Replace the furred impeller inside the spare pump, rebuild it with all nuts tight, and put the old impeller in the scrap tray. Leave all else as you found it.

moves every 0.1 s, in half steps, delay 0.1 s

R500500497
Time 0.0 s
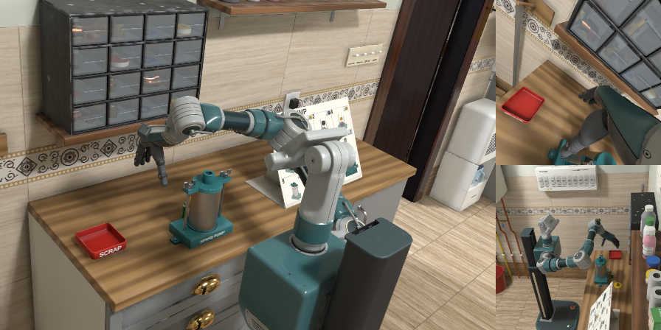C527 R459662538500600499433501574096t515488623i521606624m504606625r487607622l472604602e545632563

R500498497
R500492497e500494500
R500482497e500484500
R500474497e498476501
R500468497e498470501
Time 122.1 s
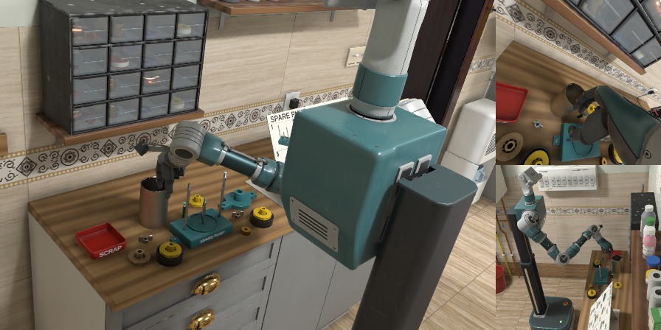C527 R470675542500600500469500595032t515523624i524570625m507571625r490541566l478539559e558648520

R536514587500538500500e506492513
R536512587502538499500e502490514
R536512587503540500500e499488514
R536512587503540500500
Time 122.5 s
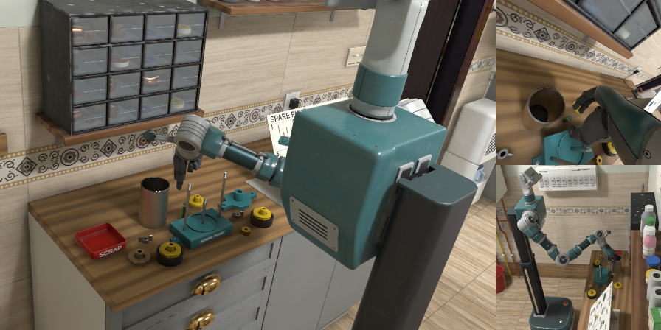C527 R477678560500600500495500600032t515523624i524570625m507571625r490541566l478539559e560646523

R536514587500538500500
R536514587500538500500
R533522580500538500500
R529532569503536500500
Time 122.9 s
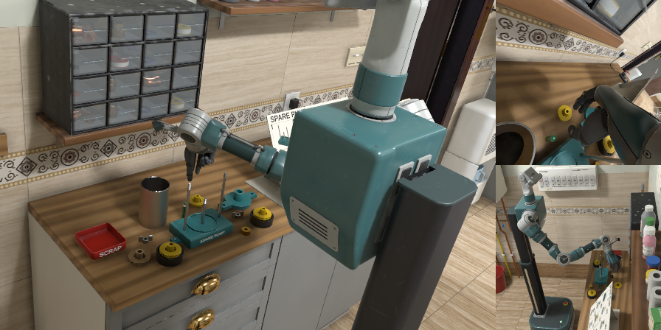C527 R485681578500600499523501597032t515523624i524570625m507571625r490541566l478539559e559643526

R522554552503526500500
R514576535503514500500
R509584516
R504568505
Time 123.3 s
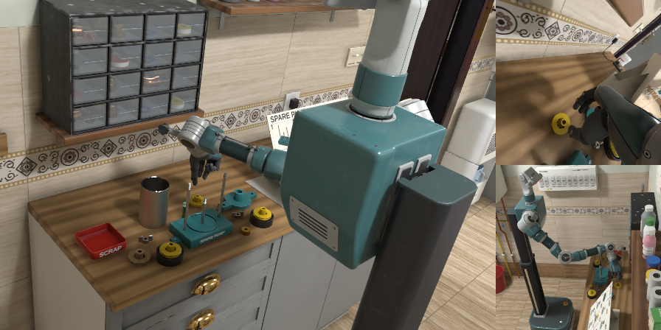C527 R489694588500600500538500593032t515523624i524570625m507571625r490541566l478539559e555641526

R500542497
hold
hold
R500498497
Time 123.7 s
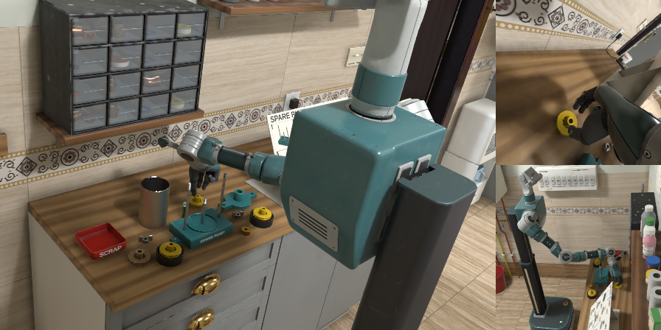C527 R489701588500600500538500593032t515523624i524570625m507571625r490541566l478539559e553642524

hold
hold
R498500494
R496504493498500501500
R498508491
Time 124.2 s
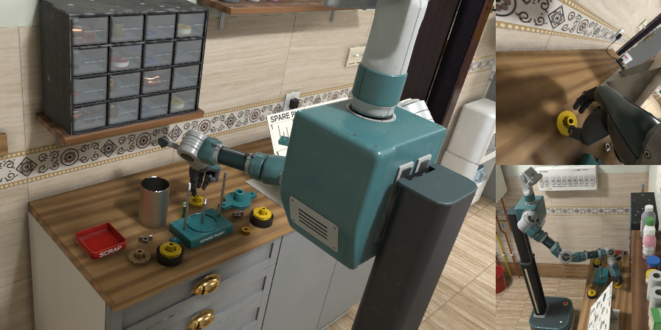C527 R489701588500600500538500593032t515523624i524570625m507571625r490541566l478539559e553642524

R500508494
R500510497
R499508498
R500508497
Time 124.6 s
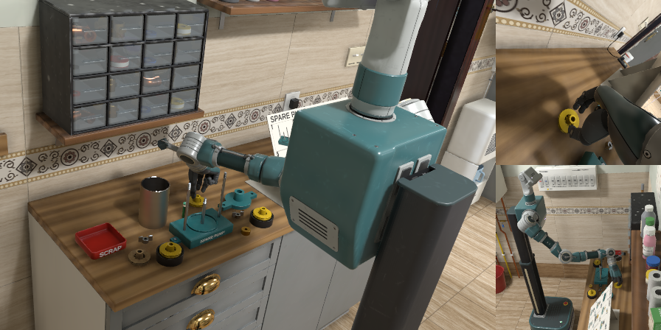C527 R489703587500600500538501593032t515523624i524570625m507571625r490541566l478539559e552642523

R500508497
R502510496
R500508497
R500510497
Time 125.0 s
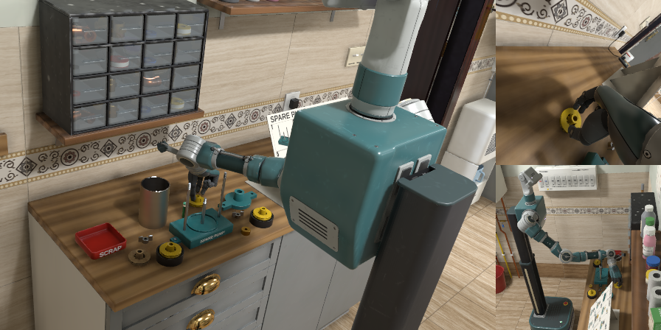C527 R489705587499600499538501593032t515523624i524570625m507571625r490541566l478539559e552642523

R500510497
R500510497
R500508497
R500508497
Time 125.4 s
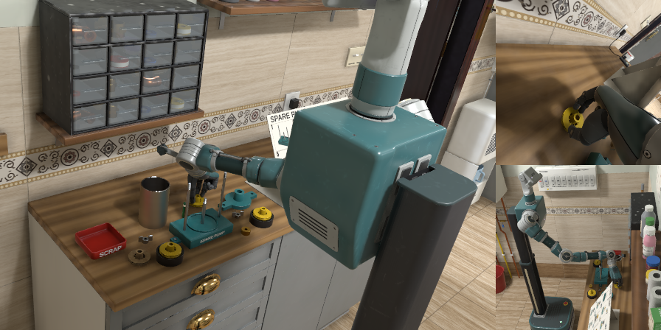C527 R489708587499600500538501593032t515523624i524570625m507571625r490541566l478539559e551642522

R500498497
hold
hold
hold
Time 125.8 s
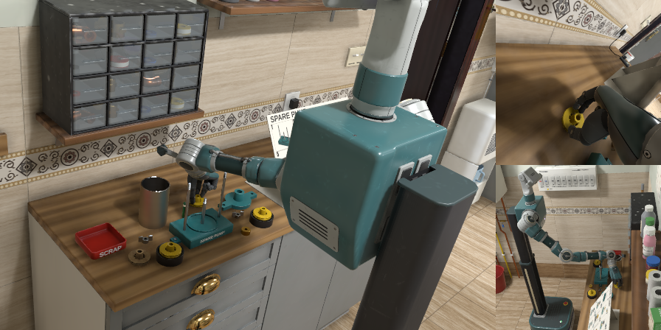C527 R488708588499600500538501593032t515523624i524570625m506571625r490541566l478539559e550642522

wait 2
Rm500499500
R502498496t500504500i500496500m500495500
hold
Rt500504500i500495500m500495500
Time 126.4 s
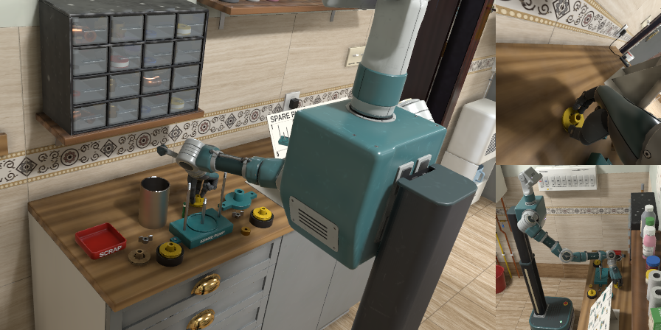C527 R489708587500600500538501593028t515525624i524568625m506568625r490541566l478539559e551642522

Rt500503500i500495500m500495500
R500498497t500503500i500495500m500495500
Rt500503500i500495500m500495500
Rt500504500i499495500m500495500
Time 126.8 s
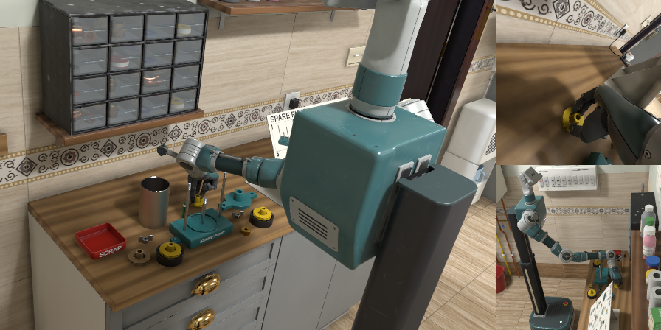C527 R489708587499600500538501593018t515528624i524562625m506562625r490541566l478539559e551642522

Rt500504500i499495500m500494500
Rt500501500i500495500m500499500
Rt500499500i500495500
Rt500502500i500498500m500498499
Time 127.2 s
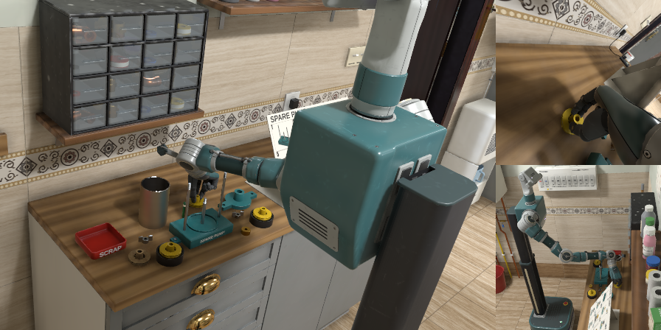C527 R489708587500600500538501593013t515529625i524557626m507559626r490541566l478539559e551642522

Rt500508498i499498499m500495498
Rt501513496i499497498m499493497r500500497l501500497
Rt501512497
Ri499496498r500500497
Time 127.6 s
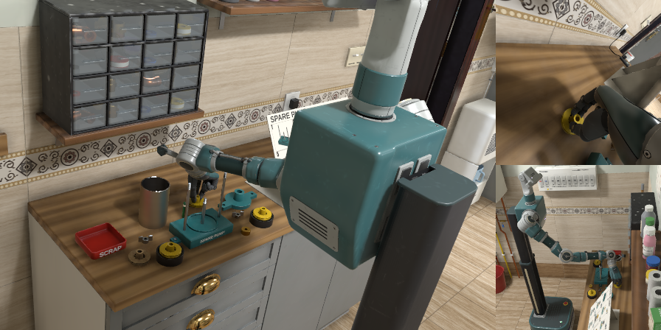C527 R489708587499600500538501593011t515531624i524556625m506558625r490541564l479539558e551642522

Rr500500497l501501497
hold
Rr500500497l500501498
Rr500501497l500500498
hold
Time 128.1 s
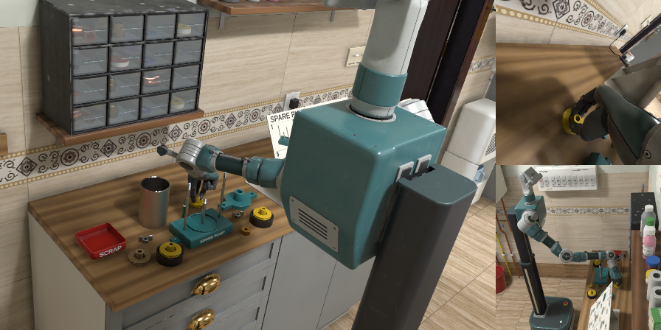C527 R489708587499600500538501593010t515531624i523556625m506558625r490541560l479540554e551642522

Rr500501497l500501498
hold
R502496496
Rt500510497r499501499l500501499
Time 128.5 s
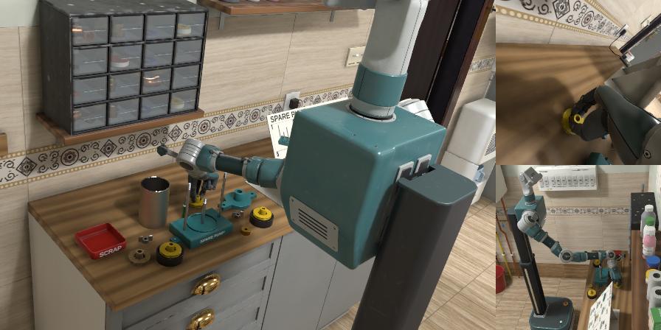C527 R489708587499600500538501593010t515531624i523556625m506558625r490542557l479541551e551642522

hold
hold
R500482497
R499462496
R501438489
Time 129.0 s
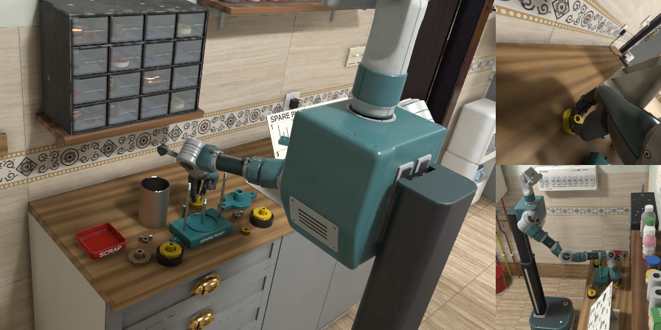C527 R489707587500600500538501593011t515531624i523556625m506558625r490542556l478542551e552642522

R503426479500498500500
R504432473499486498500
R507448471500474497500t500513496i499495498m500493497
R507462468500466497500t500514496i499494498m500492497
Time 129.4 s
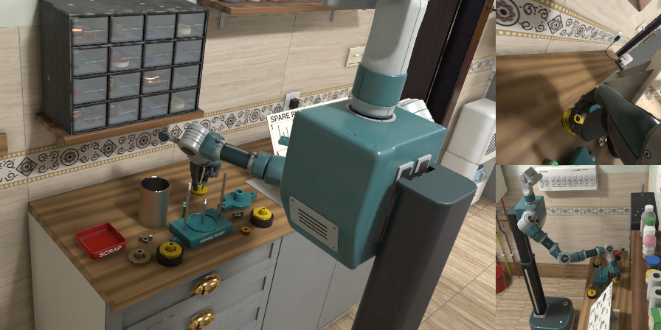C527 R489694584499600500534501594010t515531624i523556625m506558625r490542556l478542551e557644524

R507468465500464500500t500513496
R508470462500464500500t500514496
R508472457500464500500t500510497i499496499m500493497r500501499e550506510
R507472455500462500500
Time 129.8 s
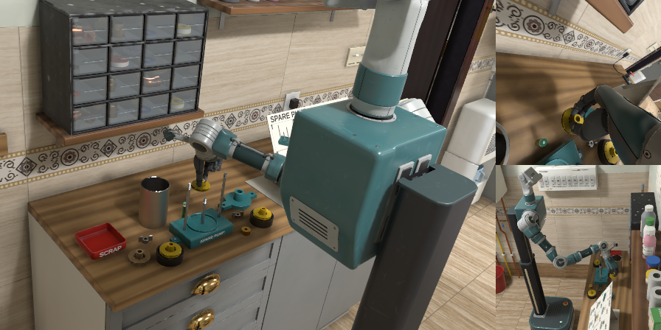C527 R491687578500600500511500599010t515531624i524555625m506558626r490542556l478542551e567647524

R508474454500462500500t500511497
R508474454499462498500t500513496i499495498
R508474454499464498500t500511497i499496498
R508472454500464500500
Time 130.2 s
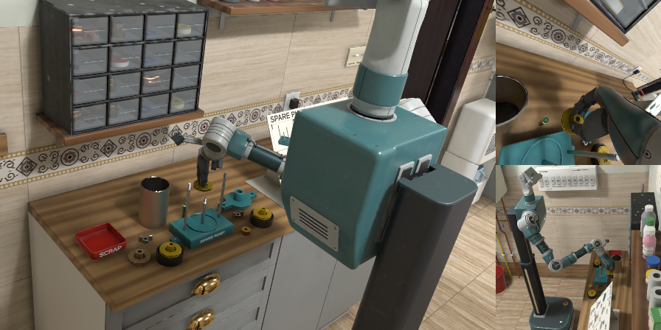C527 R492682570500600500485500599010t515531624i523555625m507558626r490543556l478542551e577648526

R508474454498462501500i499497499
R510472455500462500500
R508474457499464498500
R508474457499464498500
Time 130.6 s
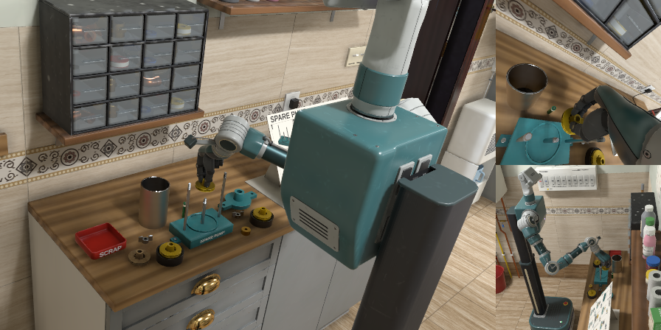C527 R494676561500600500460500592011t515531624i523556625m507558626r490543556l478542551e585647527

R507478458500464500500i500496499
R508490462500466500500
R507504468498472501500
R503520479498484501500
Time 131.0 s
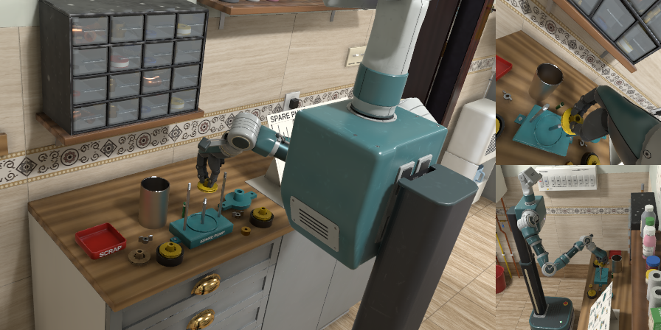C527 R495672553500600500439500579010t515531624i524555625m507558626r490543556l478542551e591646529

R501530486500494500500
R499524493
R500510494
R500500497
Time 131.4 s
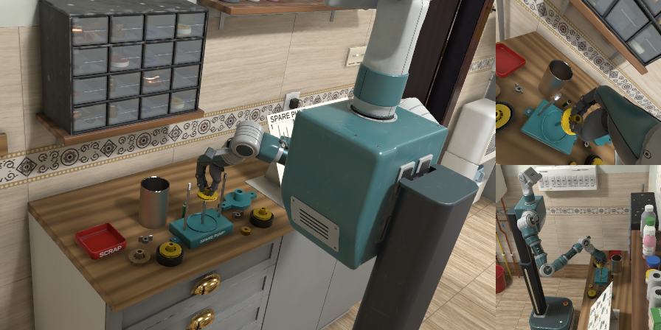C527 R496677551500600500433500574010t515531624i524555625m507558626r490543556l478542551e594647527

hold
hold
R497498497
R495500497
R493502495
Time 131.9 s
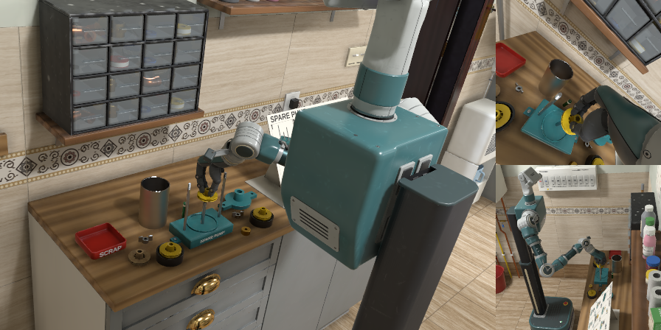C527 R496677551500600500433500574010t515531624i524555625m507558626r490543556l478542551e594647527

R495506497t501511497
R497510497
R500512497
R500512497e505498503
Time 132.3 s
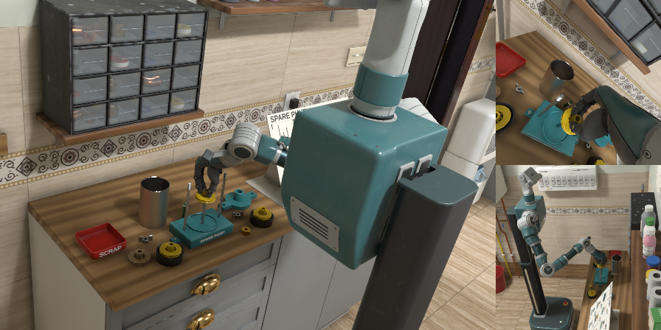C527 R495679551500600500433500574010t515531624i524555625m507558626r490543556l478542551e593647527

R500510497
R500510497
R500512497
R500512497
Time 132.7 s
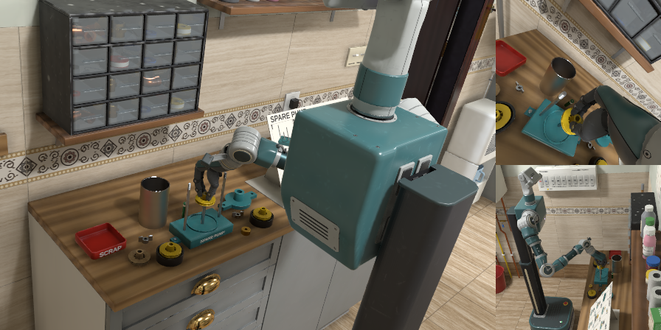C527 R495681551500600500433500575010t515531624i524555625m507558626r490543556l478542551e594647527

R500512497
R500510497
R500512497
R499512496
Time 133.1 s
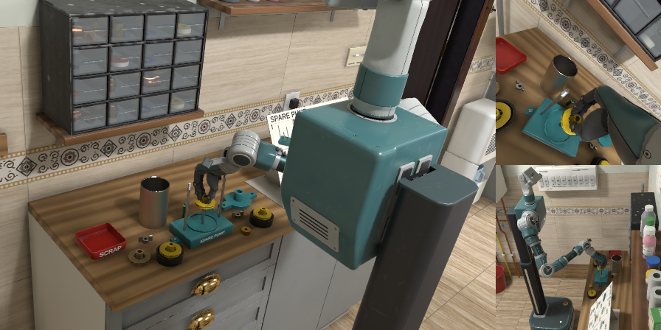C527 R495684551500600500433500575010t515531624i524555625m507558626r490543556l478542551e594648526

R499512496
R500510497
R500510497
R500510497
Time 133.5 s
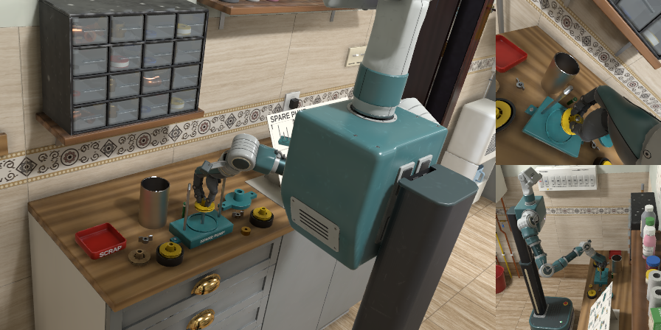C527 R495686551500600500433500575010t515531624i524555625m507558626r490543556l478542551e594648526

R500512497
R500512497
R500510497
R499510496
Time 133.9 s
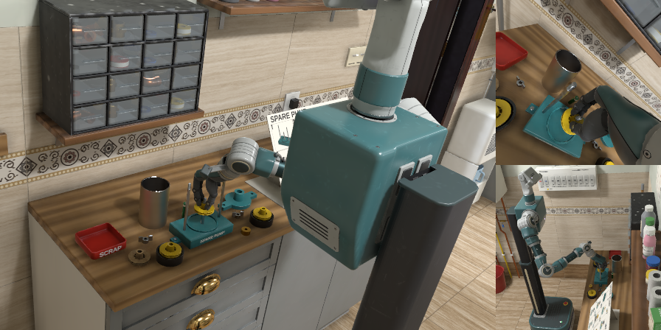C527 R495689551500600500433500575010t515531624i524555625m507558626r490543556l478542551e594649525

R499512496
R500512497
R500512497
R500512497
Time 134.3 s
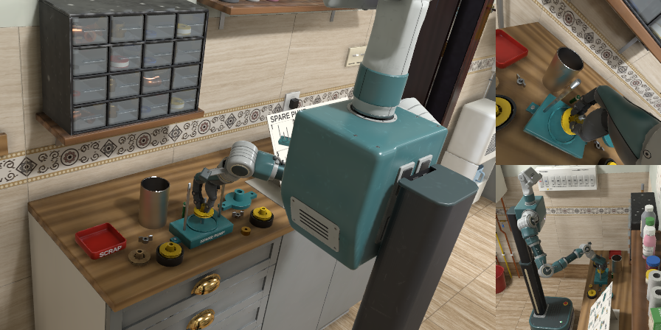C527 R495691551500600500433500575010t515531624i524555625m507558626r490543556l478542551e594650524

R500510497
R500510497t502511497i499496498
R500510497
R500512497
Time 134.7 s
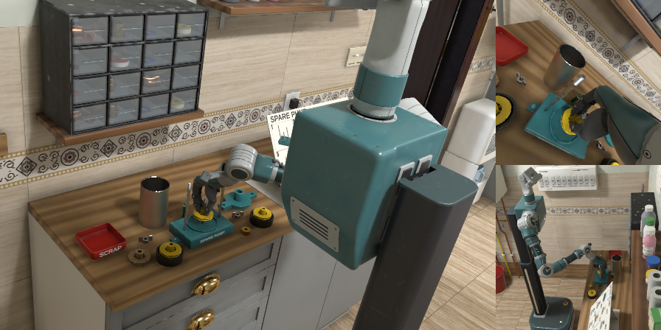C527 R495693551500600500433500575010t515531624i524555625m507558626r490543556l478542551e594650523

R499512496
R499512496
R499510496
R500510497
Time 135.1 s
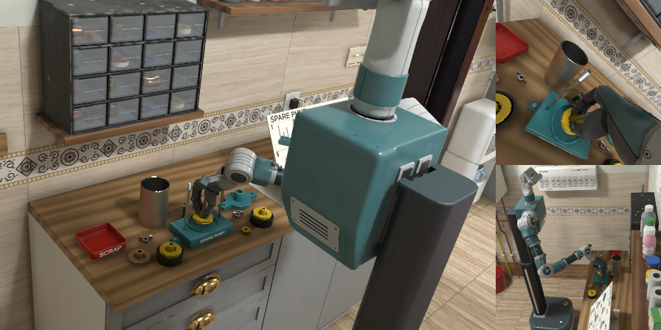C527 R495696551500600500433500575010t516531624i524555625m507558626r490543556l478542551e594651523

R500512497500498500500
R500512497
R500512497
R499510496
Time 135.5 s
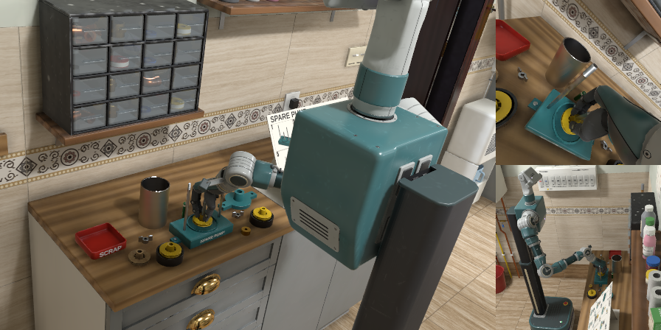C527 R495699551500600500433500574010t516531624i524555625m507558626r490543556l478542551e595651522

R499510496
R500508497
R500506497t500512497
R500498497t500514496i498495498m499493497
